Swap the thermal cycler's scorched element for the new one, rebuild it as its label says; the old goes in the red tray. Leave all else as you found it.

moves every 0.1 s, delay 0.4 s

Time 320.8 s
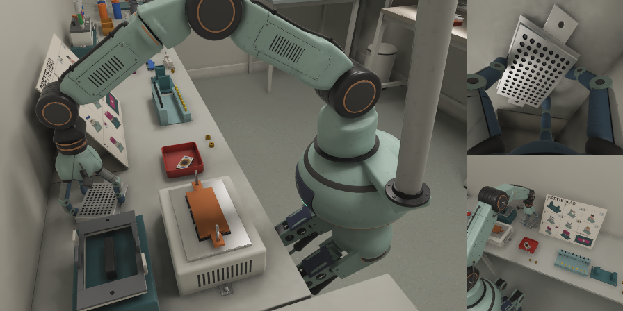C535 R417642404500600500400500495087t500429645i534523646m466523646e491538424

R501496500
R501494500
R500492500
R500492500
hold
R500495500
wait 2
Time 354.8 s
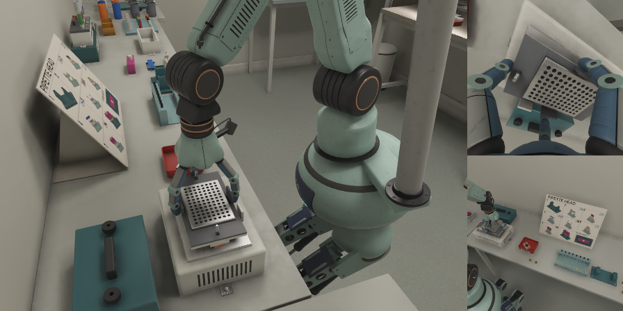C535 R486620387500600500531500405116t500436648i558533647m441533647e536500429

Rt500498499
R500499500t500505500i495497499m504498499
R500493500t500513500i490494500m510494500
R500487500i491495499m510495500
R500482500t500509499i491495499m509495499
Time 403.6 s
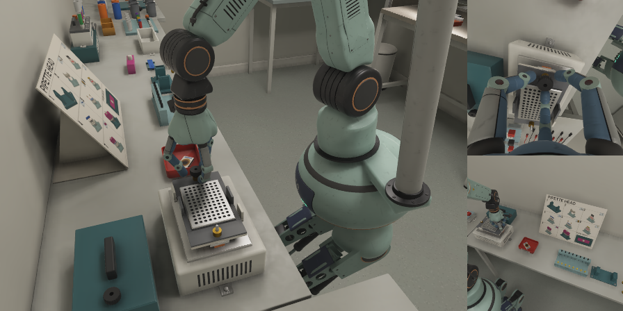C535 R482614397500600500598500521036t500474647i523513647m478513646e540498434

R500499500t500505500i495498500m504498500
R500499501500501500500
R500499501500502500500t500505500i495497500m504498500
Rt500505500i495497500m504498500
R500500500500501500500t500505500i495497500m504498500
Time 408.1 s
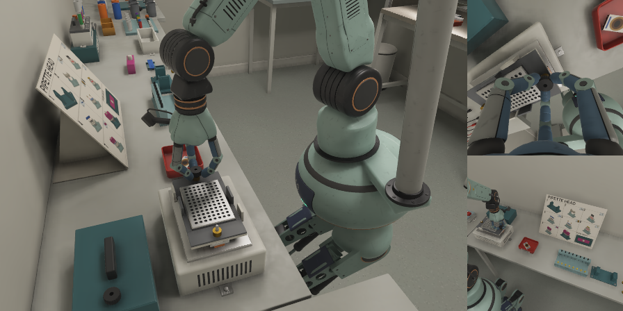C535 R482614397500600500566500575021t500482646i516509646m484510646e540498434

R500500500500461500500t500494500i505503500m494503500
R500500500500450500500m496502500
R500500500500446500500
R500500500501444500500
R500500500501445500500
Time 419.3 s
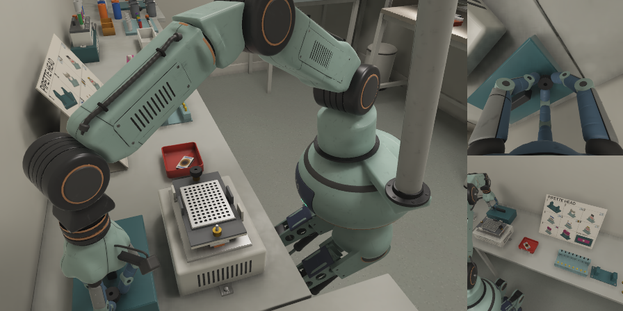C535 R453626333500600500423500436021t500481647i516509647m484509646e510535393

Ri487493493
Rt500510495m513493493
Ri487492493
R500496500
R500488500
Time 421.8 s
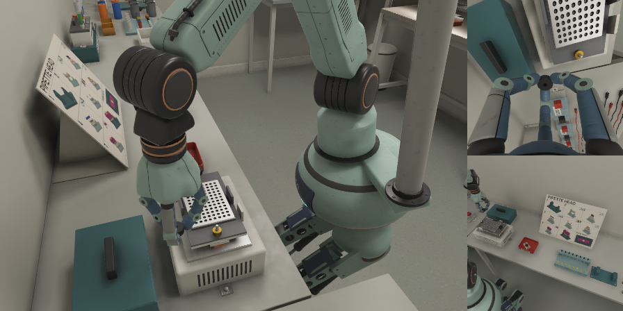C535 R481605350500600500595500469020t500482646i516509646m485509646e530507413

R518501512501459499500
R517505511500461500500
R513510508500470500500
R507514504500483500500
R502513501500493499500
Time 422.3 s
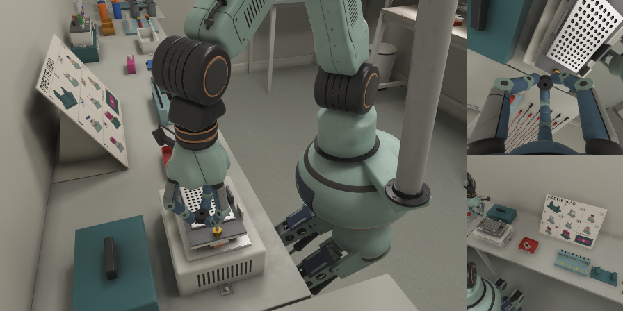C535 R491604356500600500589500546020t500482646i516509646m485509646e536502420

R501507501
R500501500500500500500
R500499500
hold
hold
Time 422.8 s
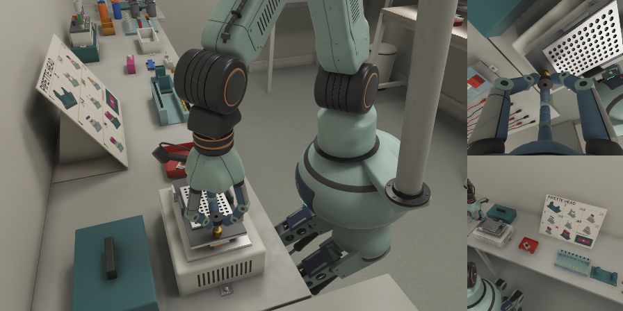C535 R495610359500600500571500570020t500482646i516509646m485509646e537502421

hold
R500501499
R499502499
R499502500
R500503500
R501503500
R500503500
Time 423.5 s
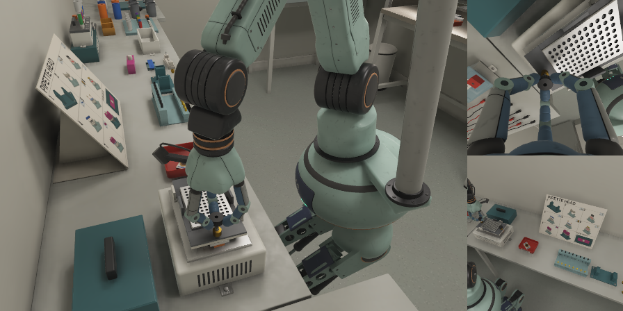C535 R495610359500600500571500570020t500482646i516509646m485509646e536502420

R500503500
hold
R500501500
hold
hold
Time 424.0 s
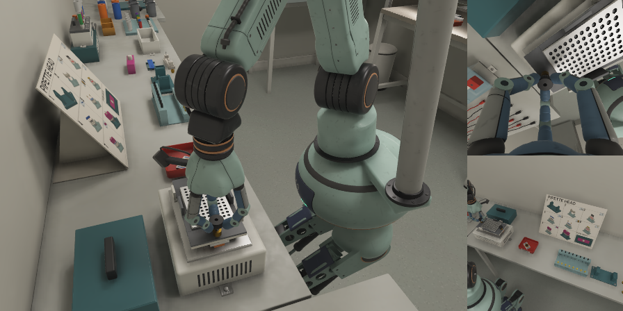C535 R495611359500600500571500570020t500482645i516509646m485509646e536502420

R500501500
R500502500
R500503500
R499503500500501500500
R499502500500503500500
R500501500500507501500
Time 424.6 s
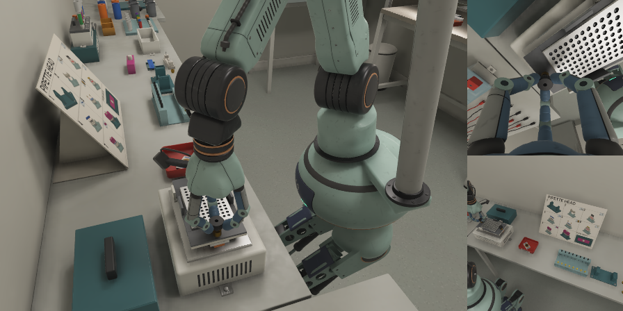C535 R495612359500600500571500570020t500482645i516509646m485509646e536502420

R499500500500516501500
R499500500500525500500
R499500500499538500500
R499500500499550500500
R499500500500555500500t500509496i487491492m513491493
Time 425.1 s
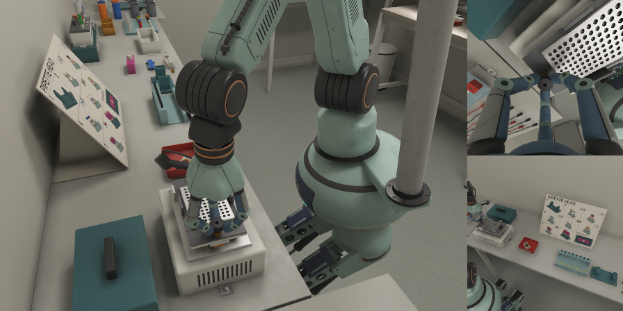C535 R495613359499600500577500564020t500482645i516509646m485509646e536503419

R499500500500556500500
R499500500499556500500
R499500500499556500500
R499500500500556500500
R500500500500555500500
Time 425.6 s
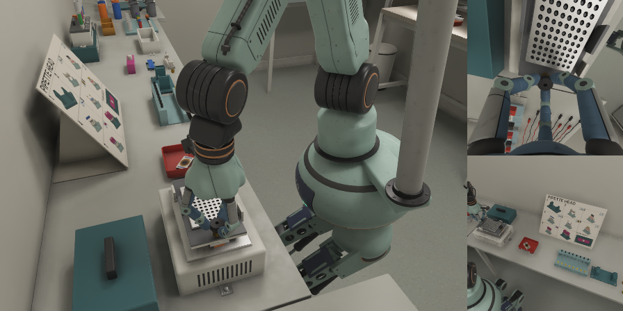C535 R495613359500600500600500497020t500482645i516509646m485509646e536503419

R500500501499555500500i485493492m511491493
R500500501499556500500
R500500500500556500500
R499500500500555500500
R499500500499555500500
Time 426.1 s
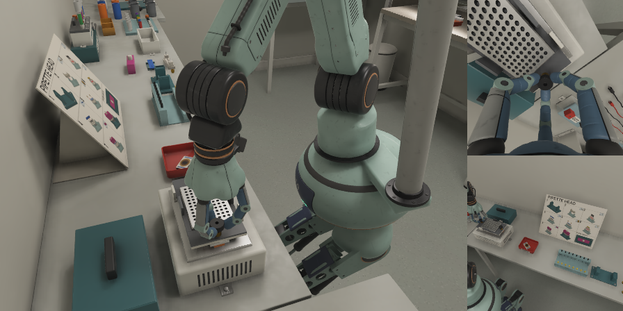C535 R495613358500600500547500412020t500482646i517508646m485509646e536503419

R500500500499556500500
R500500500499556500500
R500500500499556500500
R500500500499555500500
R500500500499556500500
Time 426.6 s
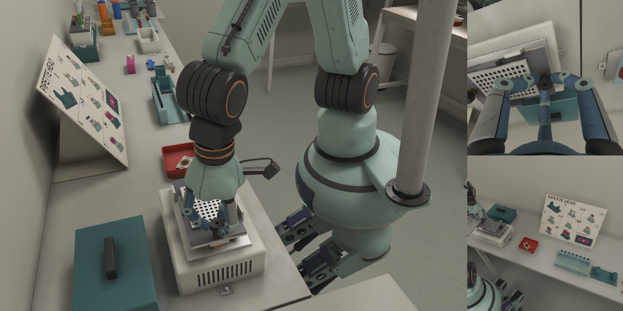C535 R495613359499600500438500421020t500482646i516508645m485508645e536503419

R500500500499556500500
R500500500499555500500
R499500500500556500500
R499500500500555500500
R500500500499556500500
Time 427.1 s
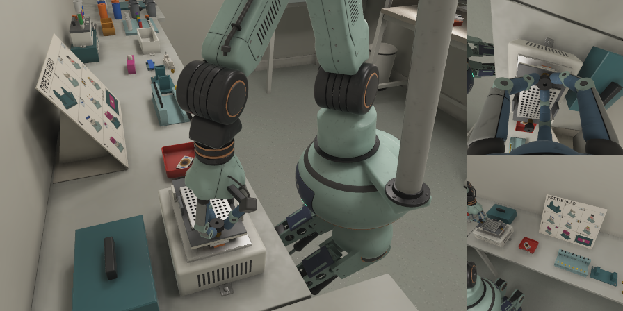C535 R495614359499600500401499514020t500482646i516508645m485508645e536503419

R500500500499556500500t500511496i487493494
R500500500499555500500
R499500499500553500500
R499500500500537500500
R499501500500521500500
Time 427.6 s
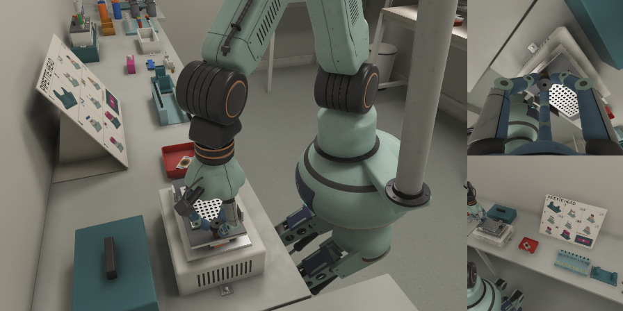C535 R495614359500600500462500593020t500481646i515509645m484508645e536503419

hold
R500500500500502500500
hold
hold
Rt500508497i491493495m510494495
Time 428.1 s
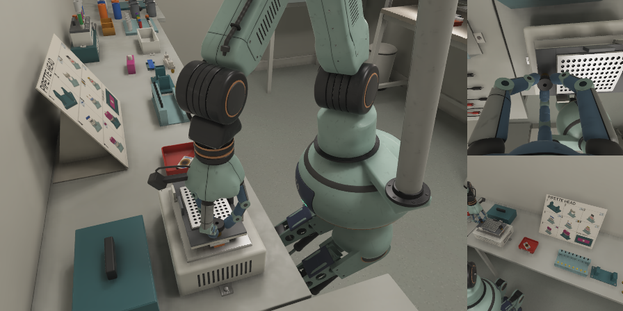C535 R495614359500600500530500595020t500482646i515509646m484508646e536503419

R499501500500497500500t500503499i497498499m504498499
R499501500500487500500t500499500i501501500m499501500
R500500500501476500500t500497500i503502500m497502500
R500501500501461500500t500495500i505502500m496503500
R500501500500450500500t500494500i506502500m495504500
R500500500500446500500m497503500
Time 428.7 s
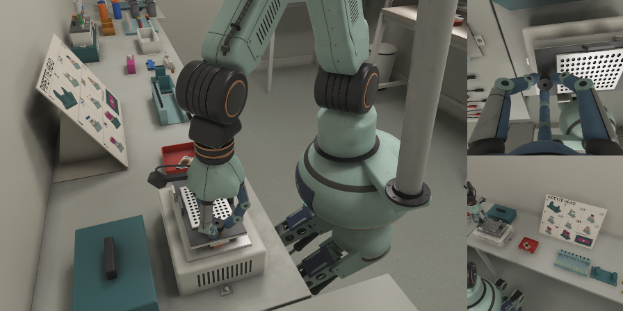C535 R495614359500600500529500596021t500482646i515509646m483508646e536503419

R500499500500445500500
R500500500501445500500
R500500500501444500500
R500500500500444500500
R500500500500445500500
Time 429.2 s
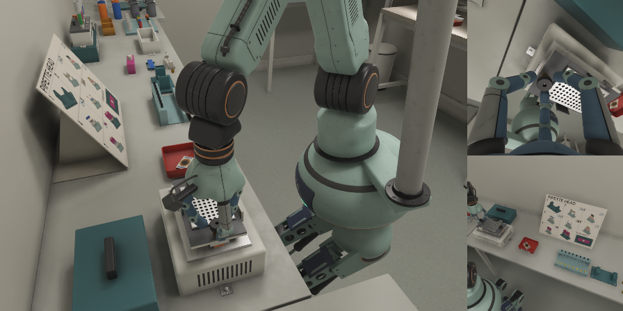C535 R495614359500600500447500585035t500474646i522512646m478513646e536503419

R500500500501445500500
R500500500501444500500
R500500500500445500500
R500500500500445500500
R500500500501444500500
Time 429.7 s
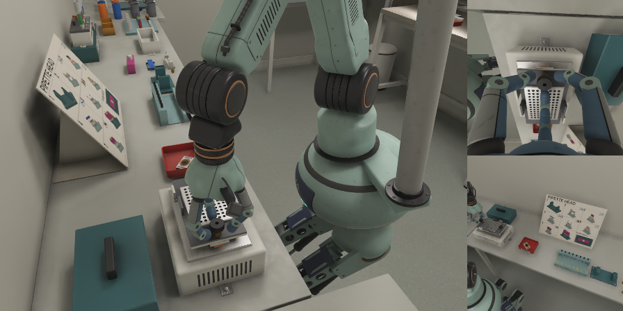C535 R495614359500600500400500507036t500474646i522513646m478513646e536503419

R500500500501444500500
R500500500501445500500
R500500500501445500500
R500500500500445500500
R500500500500445500500
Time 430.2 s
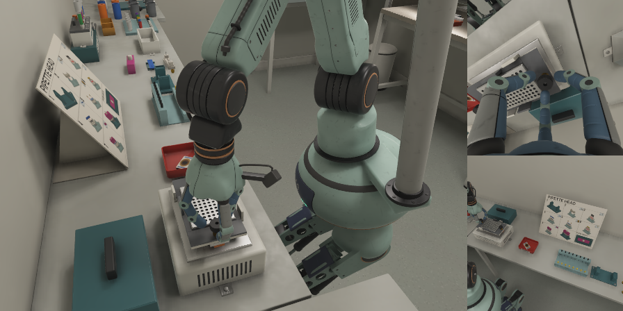C535 R495614359500600500454500411036t500474646i522513646m478513646e536503419

R500500500501444500500
R500500500501445500500
R500500500500445500500
R500500500500444500500
R500500500501444500500
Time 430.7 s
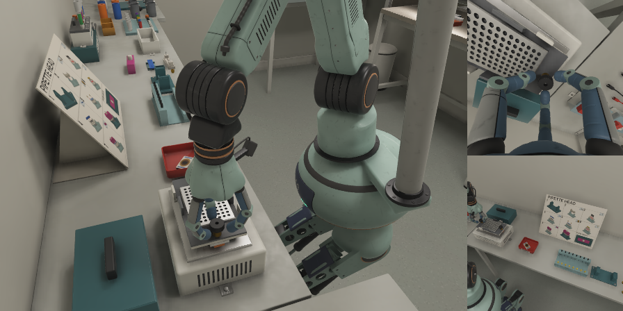C535 R495614359500600500554500416036t500474646i522513646m478513646e536503419

R500500500501445500500
R500500500500445500500
R500500500500447500500
R500500500500461500500
R500500500500476500500
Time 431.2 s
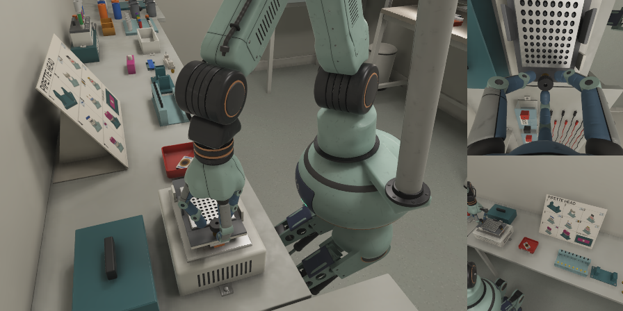C535 R495614359500600500600500504036t500474646i522513646m478513646e535503419

R500500500500489500500
hold
hold
R500501500t500506500i496498500m504498500
R501501500t500502500i499500500m501500500
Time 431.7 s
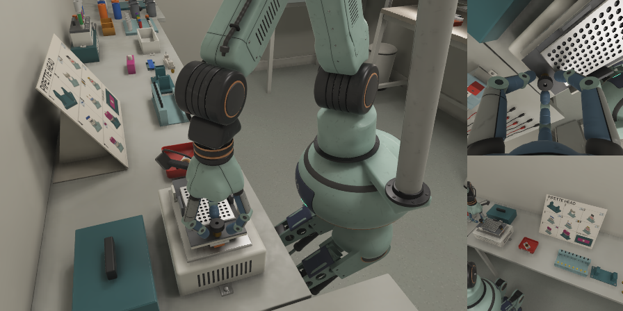C535 R495614359500600500572500569036t500474646i522513646m478513646e535503419

R501501500500501500500t500505498i494497498m506497498
R500500499500502500500t500505500i497498500m503498500
Rt500504501m502498501
R500500500500502500500t500503501i498499501m502499501
R501500500500505500500t500499500i497498501m503498501
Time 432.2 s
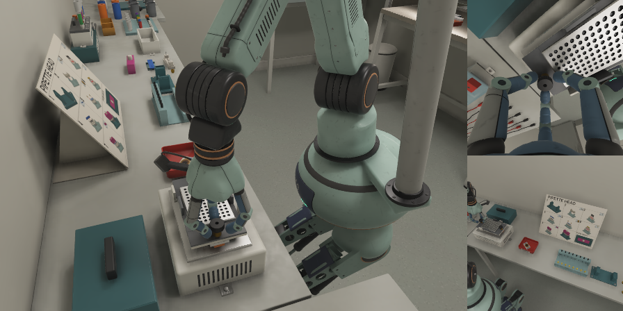C535 R495614359500600500572500569029t500478646i520512646m480512646e535503419

R500500500500511500500t500501499i500499500m502499500
R500500500500520500500t500506497i494497497m505497497
R500500500500529500500t500511496i488494494m510494494
R500500500500541500500i489495495m509494495
R500500500499551500500t500509497i490496495m508494496
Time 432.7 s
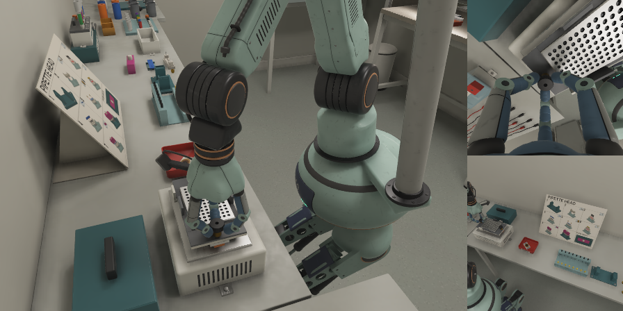C535 R495614358500600500579500562023t500480647i518510647m483510647e535503419

R501500500499555500500t500509496i489495494m508493495
R501500500500556500500t500510496i488494494m510492495
R501500500500556500500t500511494i487494493m511492493
R500500500500555500500t500512494i486493493m512492493
R500500500499556500500
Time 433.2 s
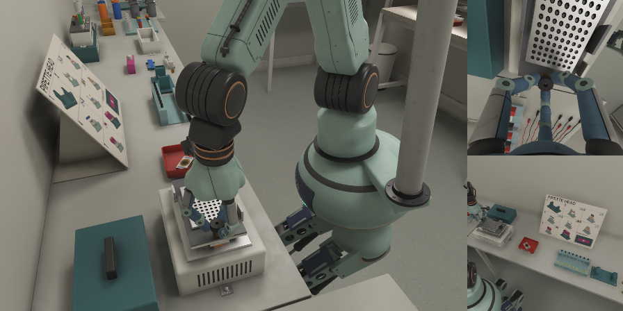C535 R495614359500600499599500487021t500482646i516509646m484509646e535503419

R501500500499556500500t500512495
R501500499500555500500
R500500499500555499500
R500500499499556500500
R500500500499556500500
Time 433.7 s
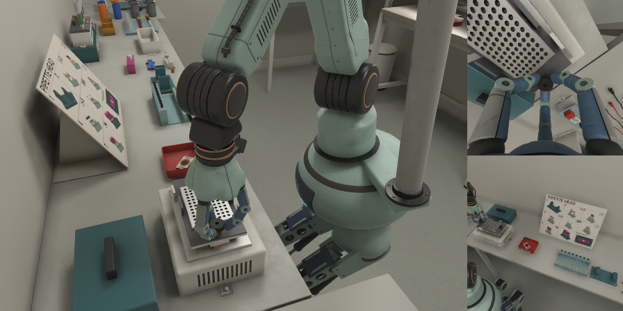C535 R495614359499600500538500408020t500483646i516509646m484509646e536503419

R500500500499555500500
R500500499499555500500
R500500499499556500500
R500500500500556500500
R500500500500556500500
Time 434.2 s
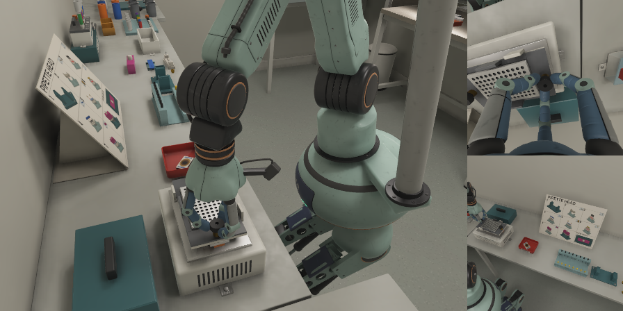C535 R495614359500600500439500421020t500483646i516509646m484509646e535503419

R500500500499555500500
R499500500499555500500
R499500500500555500500
R500500500500556500500
R500500500499555500500
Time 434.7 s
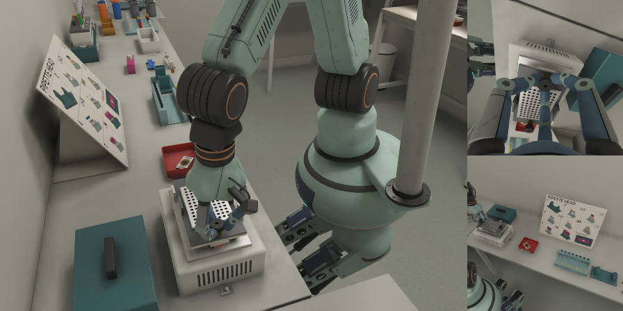C535 R495614359500600500401500514020t500483646i515509646m484509646e535503419

R500500500499556501500
R500500500500555500500
R500500500500556500500
R500500500500552500500
R500500500500532500500
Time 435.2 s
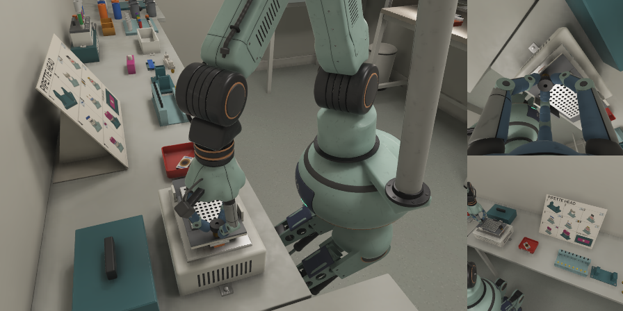C535 R495614358500600499462500592020t500483646i516509646m484509646e536503419

R500500500500511500500
Rt500509496i490493494m511493494
Rt500507497i492494496m508494496
Rt500506498i494496497m506495497
Rt500502499i497499499m502498499
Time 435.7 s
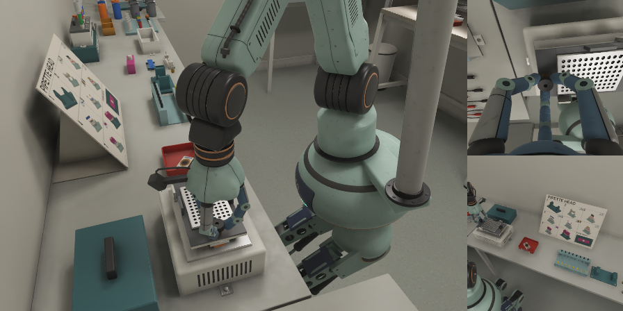C535 R495614358500600500531500595020t500483646i516510646m484509646e535503419

R500500500500497500500t500499500i500501500m499501500
R500500500500487500500t500497500i502501500m497502500
R500500500500476500500t500495500i504502500m496502500
R500500500500462500500t500493500i506503500m495503500
R500500500501450500500i504502500m497502500
R500500501501446500500
R500501500500444500500
